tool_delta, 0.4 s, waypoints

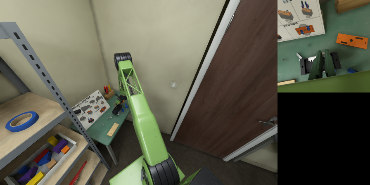R -307 875 885, -57 79 22, 37 1 93, 9. Base. Camera 1002, 0 61 79, 100 0 0

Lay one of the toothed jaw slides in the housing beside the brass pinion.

R495503504499500500491 B500500500
